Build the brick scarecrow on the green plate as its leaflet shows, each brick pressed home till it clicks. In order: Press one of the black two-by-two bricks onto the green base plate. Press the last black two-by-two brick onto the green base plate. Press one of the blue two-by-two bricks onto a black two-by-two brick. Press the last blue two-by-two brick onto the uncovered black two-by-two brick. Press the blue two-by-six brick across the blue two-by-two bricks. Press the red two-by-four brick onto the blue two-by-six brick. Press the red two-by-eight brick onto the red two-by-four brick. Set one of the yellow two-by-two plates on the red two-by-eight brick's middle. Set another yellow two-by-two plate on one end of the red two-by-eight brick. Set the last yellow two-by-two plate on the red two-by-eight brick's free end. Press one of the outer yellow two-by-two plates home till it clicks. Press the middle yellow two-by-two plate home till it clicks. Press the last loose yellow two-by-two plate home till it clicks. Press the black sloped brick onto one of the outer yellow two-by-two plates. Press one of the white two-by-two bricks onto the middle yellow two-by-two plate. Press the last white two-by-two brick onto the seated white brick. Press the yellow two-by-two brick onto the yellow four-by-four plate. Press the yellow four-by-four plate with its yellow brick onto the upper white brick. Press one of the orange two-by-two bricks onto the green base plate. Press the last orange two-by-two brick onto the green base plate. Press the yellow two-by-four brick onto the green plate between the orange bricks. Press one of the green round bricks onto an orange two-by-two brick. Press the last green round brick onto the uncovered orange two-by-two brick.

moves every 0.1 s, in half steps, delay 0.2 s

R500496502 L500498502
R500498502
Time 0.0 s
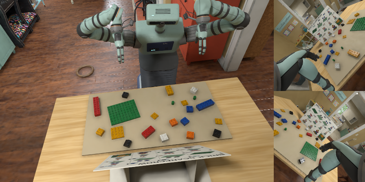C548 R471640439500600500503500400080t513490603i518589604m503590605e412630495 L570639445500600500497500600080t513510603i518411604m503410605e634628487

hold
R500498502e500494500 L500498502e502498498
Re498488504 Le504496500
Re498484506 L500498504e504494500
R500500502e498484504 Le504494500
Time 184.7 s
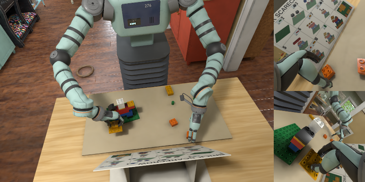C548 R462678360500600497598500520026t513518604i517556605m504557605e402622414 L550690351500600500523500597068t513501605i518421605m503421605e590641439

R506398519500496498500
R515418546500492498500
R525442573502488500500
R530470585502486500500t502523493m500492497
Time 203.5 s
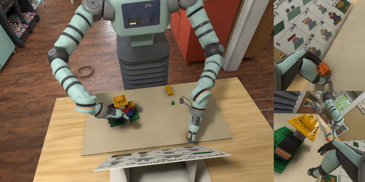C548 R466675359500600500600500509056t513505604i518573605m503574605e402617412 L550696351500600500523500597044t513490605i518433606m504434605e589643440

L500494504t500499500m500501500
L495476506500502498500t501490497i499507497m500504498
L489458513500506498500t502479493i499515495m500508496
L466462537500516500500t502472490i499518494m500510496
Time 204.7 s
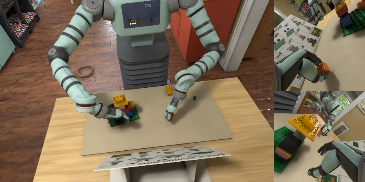C548 R466675359500600500600500509056t513505604i518573605m503574605e402617412 L527689376500600499557500582026t512482604i518444605m504443605e593647447

L426496579500536502500t502480494i500513496m500507497
L419496570500536502500t502481495i500512496
L413496562502534500500t501482495
L407496547502534500500t502478493i499515495m500508497
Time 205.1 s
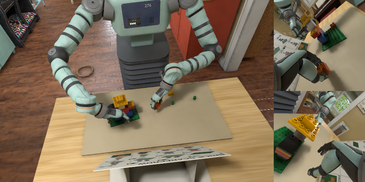C548 R466675359500600500600500509056t513505604i518573605m503574605e402617412 L511689394500600499577500564026t513482604i518443605m504443605e590649449

L402498532502534500500t502475492i499516495m500509497
L404498518502530500500t502473491i499517494e425500464
L413500509500526502500t502472491i499518494m500510497
L445512507500516502500
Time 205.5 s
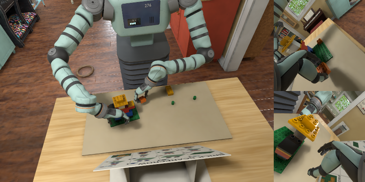C548 R466675359500600500600500509056t513505604i518573605m503574605e402617412 L490689404501600500591499542026t513482604i518444605m504444605e578650442

L478524504500506502500i500518494
L496516502t503474491i500517494m500509496
L504504502t502475493i500516495m500508497
Lt502477493i500515495
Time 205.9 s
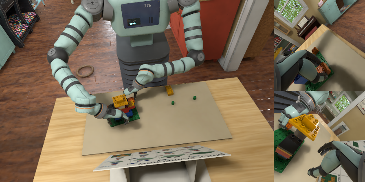C548 R466675359500600500600500509056t513505604i518573605m503574605e402617412 L477692405500600500595500530026t513482604i517444605m503444605e567651439

Li500514495
Lt502479494i499513496m501507497
Lt502480494i499512496
Lt502479494i499513496
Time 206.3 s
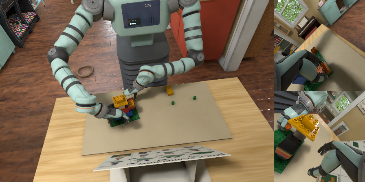C548 R466675359500600500600500509056t513505604i518573605m503574605e402617412 L477693405500600500595500530026t513482604i518444605m503444605e567651439

Lt502478494
Lt502475492i499515495m500508497
Lt502474492i500516495m500509497
hold
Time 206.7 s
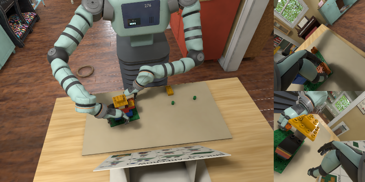C548 R466675359500600500600500509056t513505604i518573605m503574605e402617412 L477693405500600500595500530026t513482604i518444605m504444605e567651439

hold
hold
L502502500500502500500t503475493
L500506500500504500500
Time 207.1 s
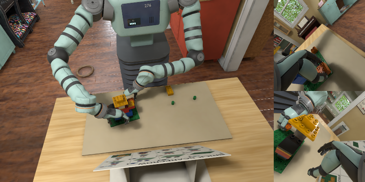C548 R466675359500600500600500509056t513505604i518573605m503574605e402617412 L477693405500600500595500530026t512482604i519444605m503444605e567651439

L500504498500504500500
Lt503477493i498514495m500508497
L504498502
L506498505
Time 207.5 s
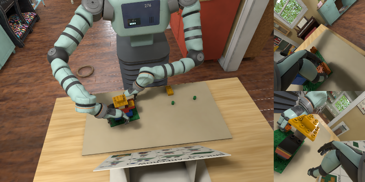C548 R466675359500600500600500509056t513505604i518573605m503574605e402617412 L477694404500600500596500528026t513482604i519444605m503444605e567651439

L502498504t502477493
L500498504t502476493i500515495
L500498502
L498498500
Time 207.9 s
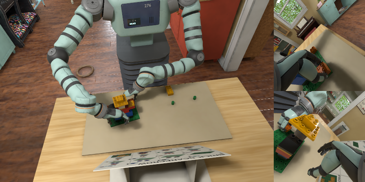C548 R466675359500600500600500509056t513505604i518573605m503574605e402617412 L477694405500600500596500528026t513482604i517444605m503443605e567651439

L500500500
L502502502
L502508502
L502512502
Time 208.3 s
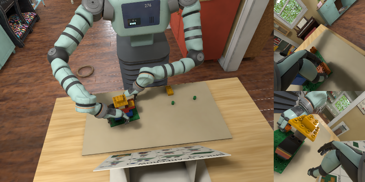C548 R466675359500600500600500509056t513505604i518573605m503574605e402617412 L477694405500600500596500528026t513482604i518444605m503444605e567651439

L502514502
L502514502t503475492i499516495m501509497
Lt503474492
Li499517494
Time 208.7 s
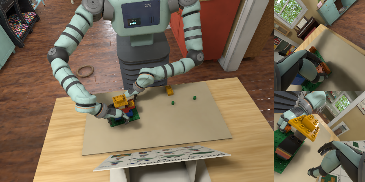C548 R466675359500600500600500509056t513505604i518573605m503574605e402617412 L477696405499600500596500528026t512482604i518444605m503444605e566651439

R500498500 Lt503472491m500509497
Li500518494
R502496500t500498500i500503500m500502500 Lt502478494i500513496m500507498
R506492501t500494500i500506500m500506500 L502504502t501492499i500505499m500502500
R510486501500502500500 L502498502t500501500i499500500m500499500
R512482501 L504496502t500501500i499499500m500499500
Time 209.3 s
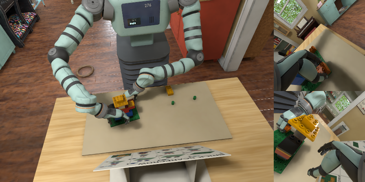C548 R467675359500600500600500509058t513504604i518575605m503575605e403617412 L477696405500600500596500528026t512483604i518444605m503444605e566651439

R516484504500502500500 L504490502t500501500i499498500m500498500
R523490506500504500500i500501500 L506474503t500502500i500498500m500498500
R531496507500506500500e513494491 L514458505500502500500t500505500i500494500m500493500
R539502508500506500500 L545460509500506500500t500509500i500487500m500488500
